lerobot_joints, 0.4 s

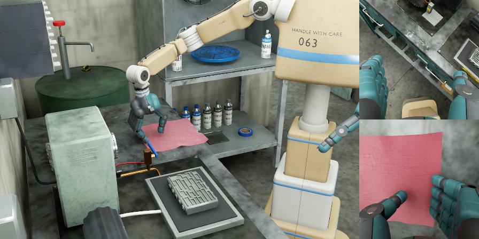R joints -6 63 76 69 -86 30, 301 -634 33, -11 11 -99, 70 -70 -15, 55, tips 0 -42 181, 43 38 183, 14 38 183, -14 38 183, -43 38 183. L joints 27 10 114 20 -103 108, 595 176 248, 53 -21 -82, -6 -98 21, 156, tips 0 97 180, 43 -93 183, 14 -93 183, -14 -93 183, -43 -93 183. Torso joints 677. Camera 1656 127 837, -82 -38 -44, -41 91 -2
{"right_j1.pos": -5.8, "right_j2.pos": 62.8, "right_j3.pos": 76.5, "right_j4.pos": 69.3, "right_j5.pos": -85.8, "right_j6.pos": 30.4, "right_grip.pos": 35, "right_thumb_x.pos": 0.0, "right_thumb_y.pos": -42.2, "right_thumb_z.pos": 180.5, "right_index_x.pos": 42.7, "right_index_y.pos": 38.5, "right_index_z.pos": 183.4, "right_middle_x.pos": 14.2, "right_middle_y.pos": 38.5, "right_middle_z.pos": 183.4, "right_ring_x.pos": -14.2, "right_ring_y.pos": 38.4, "right_ring_z.pos": 183.4, "right_little_x.pos": -42.7, "right_little_y.pos": 38.5, "right_little_z.pos": 183.4, "left_j1.pos": 26.9, "left_j2.pos": 10.4, "left_j3.pos": 113.5, "left_j4.pos": 20.1, "left_j5.pos": -103.3, "left_j6.pos": 107.7, "left_grip.pos": 100, "left_thumb_x.pos": 0.0, "left_thumb_y.pos": 96.6, "left_thumb_z.pos": 180.2, "left_index_x.pos": 42.7, "left_index_y.pos": -93.4, "left_index_z.pos": 183.4, "left_middle_x.pos": 14.2, "left_middle_y.pos": -93.4, "left_middle_z.pos": 183.4, "left_ring_x.pos": -14.2, "left_ring_y.pos": -93.4, "left_ring_z.pos": 183.4, "left_little_x.pos": -42.7, "left_little_y.pos": -93.4, "left_little_z.pos": 183.4, "t1.pos": 676.9}

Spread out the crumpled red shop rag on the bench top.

{"right_j1.pos": 4.9, "right_j2.pos": 59.8, "right_j3.pos": 62.0, "right_j4.pos": 64.1, "right_j5.pos": -88.5, "right_j6.pos": 21.7, "right_grip.pos": 36, "right_thumb_x.pos": 0.0, "right_thumb_y.pos": -42.3, "right_thumb_z.pos": 180.4, "right_index_x.pos": 42.7, "right_index_y.pos": 39.3, "right_index_z.pos": 183.7, "right_middle_x.pos": 14.2, "right_middle_y.pos": 41.5, "right_middle_z.pos": 183.4, "right_ring_x.pos": -14.2, "right_ring_y.pos": 41.9, "right_ring_z.pos": 184.4, "right_little_x.pos": -42.7, "right_little_y.pos": 39.3, "right_little_z.pos": 183.7, "left_j1.pos": 26.8, "left_j2.pos": 10.5, "left_j3.pos": 113.7, "left_j4.pos": 20.1, "left_j5.pos": -103.4, "left_j6.pos": 107.7, "left_grip.pos": 100, "left_thumb_x.pos": 0.0, "left_thumb_y.pos": 96.6, "left_thumb_z.pos": 180.2, "left_index_x.pos": 42.7, "left_index_y.pos": -93.4, "left_index_z.pos": 183.4, "left_middle_x.pos": 14.2, "left_middle_y.pos": -93.4, "left_middle_z.pos": 183.4, "left_ring_x.pos": -14.2, "left_ring_y.pos": -93.4, "left_ring_z.pos": 183.4, "left_little_x.pos": -42.7, "left_little_y.pos": -93.4, "left_little_z.pos": 183.4, "t1.pos": 676.8}
